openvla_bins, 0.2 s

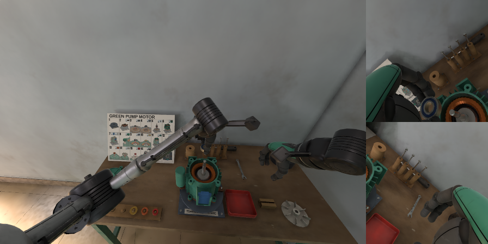R 280 152 436, 1 82 57, -2 -57 82, 39, tips 15 20 124, 24 74 126, 6 73 125, -10 40 66, -21 39 59. L 82 89 482, 0 82 57, -9 57 -82, 28, tips 15 -25 124, 24 -67 125, 6 -68 125, -10 -43 56, -22 -41 51. Base. Camera 692, 0 -82 -57

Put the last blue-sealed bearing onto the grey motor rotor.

128 128 128 128 128 128 103 128 128 128 128 128 128 128 128 128 128 128 128 128 128 128 130 148 142 128 128 127 33 128 128 128 128 128 128 128 128 128 128 128 128 128 128 128 128 128 128
